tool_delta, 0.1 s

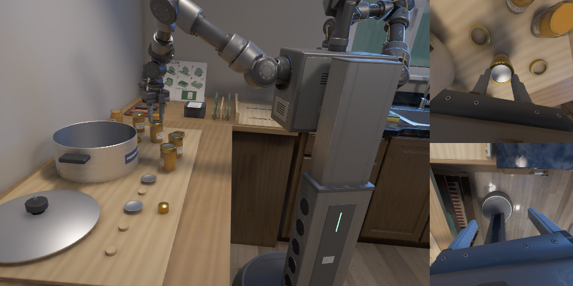R 530 173 1373, 0 100 0, 98 0 19, 110. L -232 383 1199, 0 100 0, 73 0 69, 44. Base. Camera 508, 2 37 93, 100 -7 0

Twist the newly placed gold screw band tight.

R500500500 L500500502500499457500
